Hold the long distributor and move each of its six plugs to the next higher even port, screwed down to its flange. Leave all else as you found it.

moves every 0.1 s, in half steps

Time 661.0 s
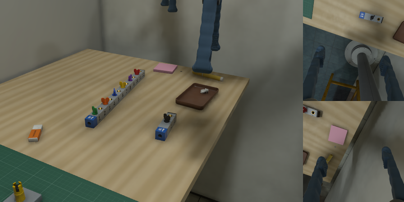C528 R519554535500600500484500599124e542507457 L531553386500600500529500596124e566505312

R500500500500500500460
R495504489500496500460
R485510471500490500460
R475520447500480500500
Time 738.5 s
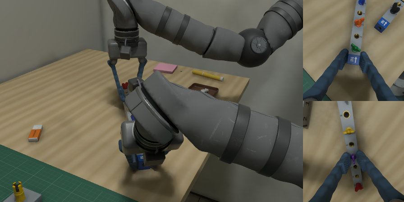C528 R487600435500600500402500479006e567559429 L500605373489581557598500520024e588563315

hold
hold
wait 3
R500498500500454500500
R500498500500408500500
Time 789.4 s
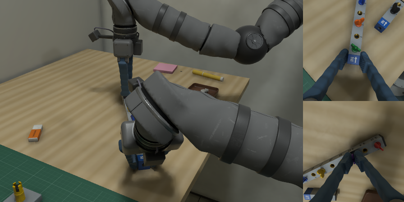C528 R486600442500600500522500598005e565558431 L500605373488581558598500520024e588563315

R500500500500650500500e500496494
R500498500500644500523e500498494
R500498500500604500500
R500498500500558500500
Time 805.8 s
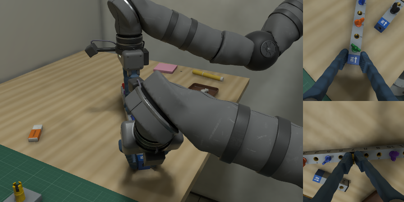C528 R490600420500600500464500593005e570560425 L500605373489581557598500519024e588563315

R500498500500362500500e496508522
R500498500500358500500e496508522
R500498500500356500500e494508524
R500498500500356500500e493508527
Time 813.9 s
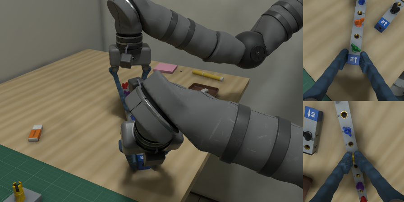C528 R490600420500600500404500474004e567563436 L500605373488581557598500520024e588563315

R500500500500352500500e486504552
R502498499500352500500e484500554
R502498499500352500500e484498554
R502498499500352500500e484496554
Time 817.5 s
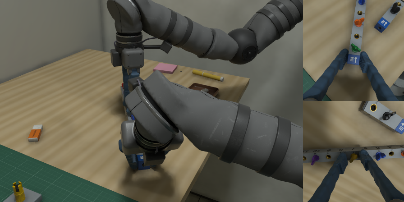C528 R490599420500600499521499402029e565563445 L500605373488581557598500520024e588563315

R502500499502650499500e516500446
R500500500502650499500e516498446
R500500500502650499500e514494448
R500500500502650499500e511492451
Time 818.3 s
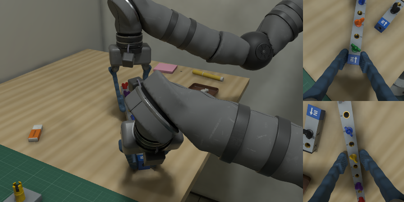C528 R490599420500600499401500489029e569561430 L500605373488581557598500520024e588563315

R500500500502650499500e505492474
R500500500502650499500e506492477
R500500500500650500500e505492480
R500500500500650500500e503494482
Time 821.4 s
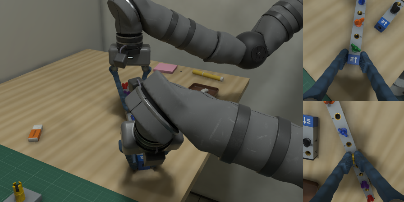C528 R490599420500600500401500487005e567563436 L500605373489581557598500520024e588563315

R499498498499350498500e486502552
R499498498500350500500e484498554
R500498500500350500500
R502500499498350501500
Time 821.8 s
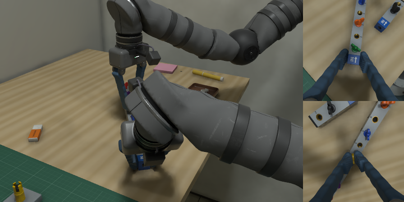C528 R490599420500600501443500418005e565563444 L500605373489581557598500520024e588563315

R502500499499350498500
R502500499499350498500
R500498500500350500500
R500498500498352501500e482484553
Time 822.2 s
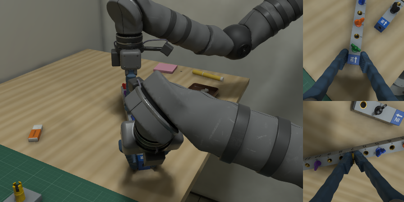C528 R490599420500600501523501403005e562561452 L500605373489581557598500519024e588563315

R500498500498352501500
R500500500499352498500
R500500500499350498500e491488526
R500500500500350500500e494494510
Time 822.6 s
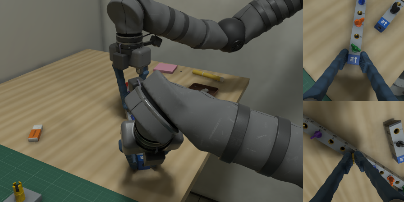C528 R490599420500600500588500452005e560558459 L500605373489581557598500520024e588563315

R500500500500350500500e501500502
R500498500500350500500e498498507
R500498500500350500500
R500498500500350500500
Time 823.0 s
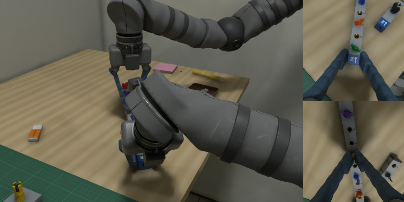C528 R490599420500600500594500533005e559558460 L500605373488581557598500520024e588563315

R500500500500358500523
R500500500500398500500
R500500500500442500500
hold
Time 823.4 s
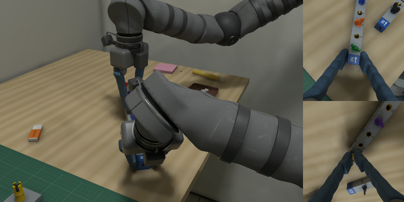C528 R490599420500600500556500583005e558555465 L500605373488581557598500520024e588563315

hold
R501500502
R501500502500508500500
R501500502500548500500
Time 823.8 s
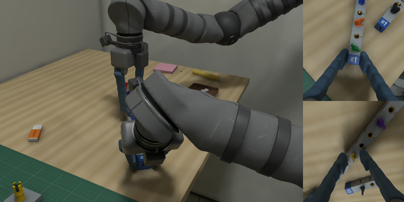C528 R490599420500600500554500584029e558555465 L500605373488581557598500520024e588563315

R500500500500592500500
R500500500500628500500
R500500500500644500500
R500500500500648500500
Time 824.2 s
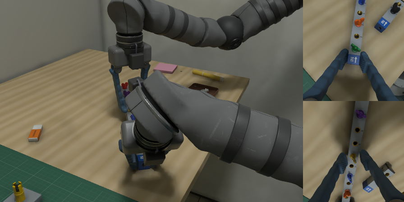C528 R490599420500600500592500540029e559558461 L500605373488581557598500520024e588563315

R500500500500650500500
R500500500502650499500
R500500500502650499500
R500502500502650499500
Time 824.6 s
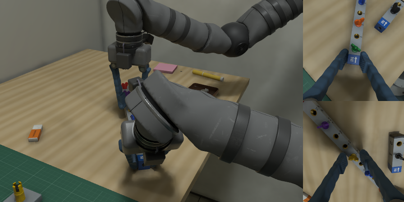C528 R490599420500600500591500458029e562561453 L500605373488581557598500520024e588563315

R501502498500650500500e516512454
R499500498500650500500
R500500500502648499500
R500500500502648499500
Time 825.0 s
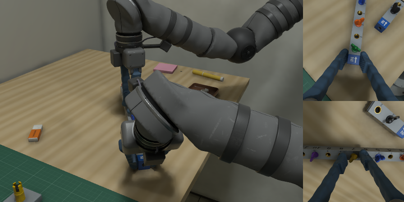C528 R490599420500600499530499405029e565563445 L500605373488581557598500520024e588563315

R502500499502648499500
R500500500502650499500e516498446
R500500500502650499500e513496451
R500500500502650499500e512494455
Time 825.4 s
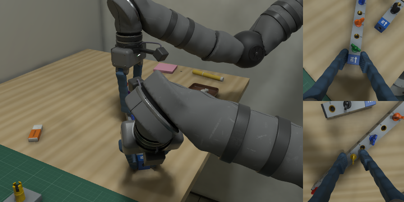C528 R490599420500600499449499414029e567563436 L500605373488581557598500520024e588563315

R500500500502650499500e511492457
R500500500502650499500e509492460
R500500500502650499500e507490465
R500500500502650499500e506490469
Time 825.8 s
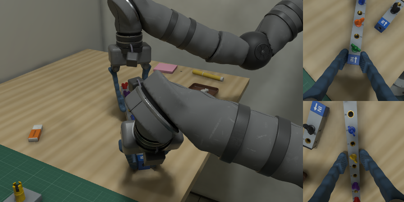C528 R490599420500600499402500480029e569561430 L500605373488581557598500520024e588563315

R500500500502648499500e505492474
R500500500502650499500e504492478
R500500500502650499500e505492480
R500500500500650500500e503492482
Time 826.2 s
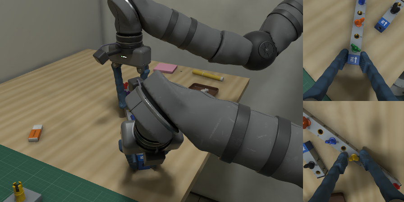C528 R490599420500600500420500559029e569560426 L500605373488581557598500520024e588563315

R500500500500650500500e504494484
R499500498500650500500e499500502
R500500500500642500500e498502507
R500500500500604500500e498504509
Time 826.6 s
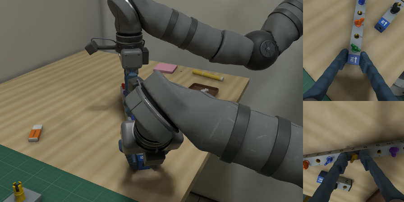C528 R490599420500600500490500599029e570560425 L500605373488581557598500520024e588563315

R500500500500558500500
hold
R500500500500506500471
hold
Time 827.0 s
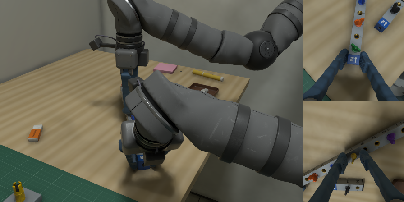C528 R490599420500600500515500599029e569560425 L500605373488581557598500520024e588563315

hold
hold
hold
hold
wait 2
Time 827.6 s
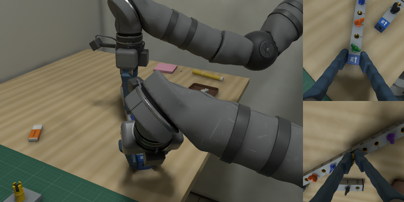C528 R490599420500600500515500599005e570560425 L500605373488581557598500520024e588563315

R500498500500452500500
R500498500500406500500
R500498500500368500500e495506518
R500498500500356500500e494508524
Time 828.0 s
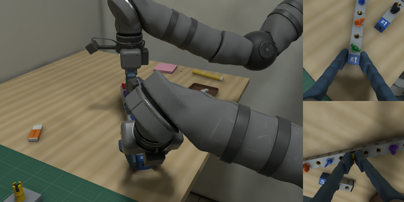C528 R490599420500600500477500597005e569560426 L500605373488581557598500520024e588563315

R500500500500352500500e492508529
R500500500500350500500e492508531
R499500498500350500500e491508534
R500498500500350500500e490508538
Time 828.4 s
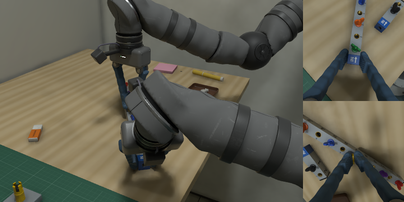C528 R490599420500600500413500549005e568562431 L500605373488581557598500520024e588563315

R500498500500350500500e489506543
R500498500500350500500e488506547
R500498500500350500500e487504549
R500498500500350500500e486502552
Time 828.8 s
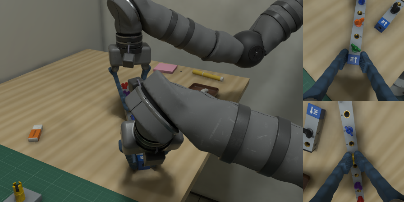C528 R490599420500600500405500468005e566563438 L500605373488581557598500520024e588563315

R500498500500350500500e484500554
R500498500500350500500e484496554
R502500499499350498500e482494555
R502500499499350498500e484490552
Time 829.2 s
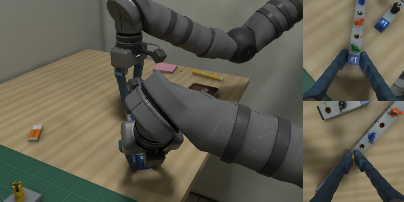C528 R490599420500600501461500408005e564562447 L500605373488581557598500520024e588563315

R502500499499350498500e484488552
R500498500498350501500
R500498500498350501500
R500498500498350501500
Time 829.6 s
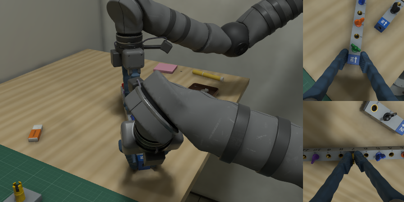C528 R490599420500600500543500409005e561560455 L500605373489581557598500520024e588563315

R500500500500350500500
R500500500499350498500e491488521
R500500500499350498500e496494507
R500498500500352500500e500500500
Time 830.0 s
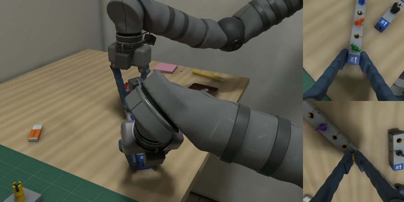C528 R490599420500600500596500471005e560558459 L500605373489581557598500520024e588563315

R500498500500352500500e499498502
R500498500500350500500e495494512
R500498500500350500500
R500500500500358500523
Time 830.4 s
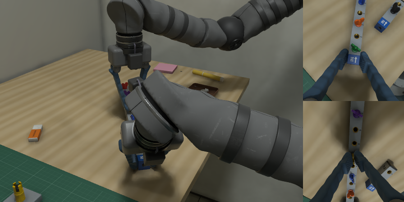C528 R490599420500600500586500552005e559558461 L500605373488581557598500520024e588563315

R500500500500396500500
hold
hold
hold
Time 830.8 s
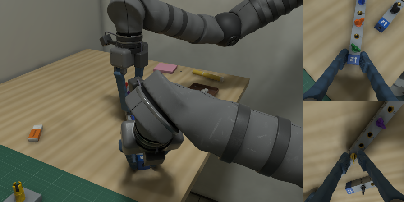C528 R490599420500600500554500584029e558556464 L500605373488581557598500520024e588563315

hold
R500500500500508500500
R500500500500546500500
R500500500500592500500
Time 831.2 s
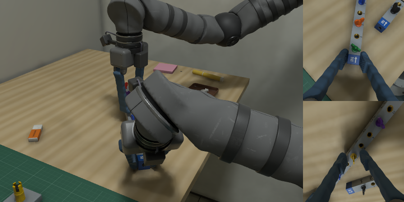C528 R490599420500600500559500581029e558556464 L500605373488581557598500520024e588563315

R500500500500628500500
R500500500500644500500
R500500500500648500500
R502500499500650500500
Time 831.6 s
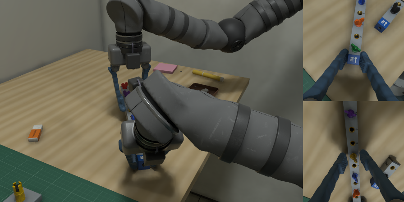C528 R490599420500600500598500520029e560559458 L500605373488581557598500520024e588563315

R500500500502650499500
R500500500502650499500
R500500500502648499500
R500500500502648499500
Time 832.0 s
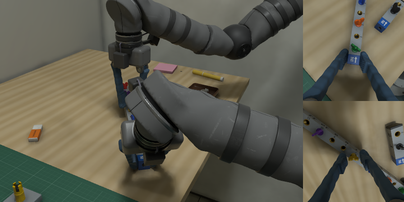C528 R490599420500600499580499440029e563562450 L500605373488581557598500520024e588563315

R500500500502648499500e517508449
R500500500502650499500e517504449
R500502500502650501500e516502448
R500500500502642501500e515500450
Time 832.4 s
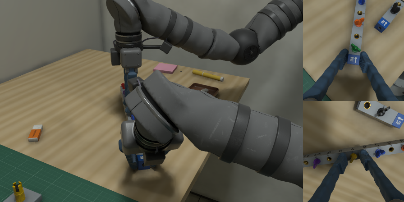C528 R490599420500600499510499400029e565562441 L500605373488581557598500520024e588563315

R502500499502602499500
R502500499502558499500
hold
R499500498500506500471
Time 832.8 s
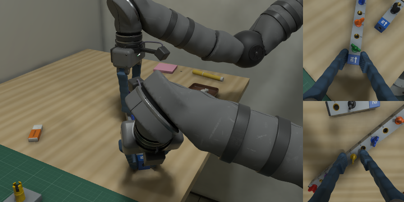C528 R490599420500600500465500406029e567562437 L500605373488581557598500520024e588563315

hold
hold
hold
hold
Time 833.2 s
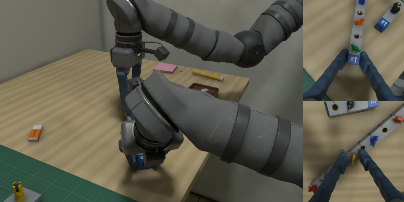C528 R490599420500600500464500407018e567562437 L500605373488581557598500520024e588563315

hold
hold
hold
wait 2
R500500500500460500500
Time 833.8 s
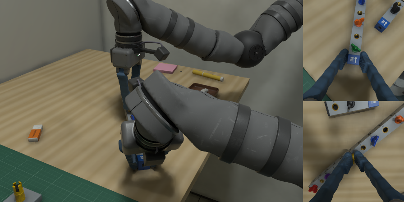C528 R490599420500600500465500406005e567562437 L500605373488581557598500520024e588563315

R500500500500420500500
R500500500500386500500
R500500500500376500500
R500500500500374500500e487500549
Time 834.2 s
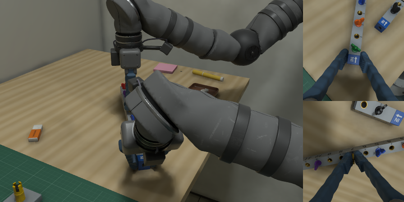C528 R490599420500600500523500403004e565562441 L500605373488581557598500520024e588563315

R500498500498380501500
R500496500498412501500
R500494500
R500492500500482500500
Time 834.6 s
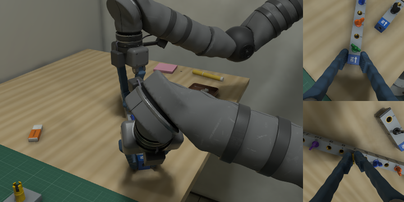C528 R490598420500600500564500424004e564562448 L500605373488581557598500520024e588563315

hold
R500496500
R500498500500500500500
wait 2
R498500513
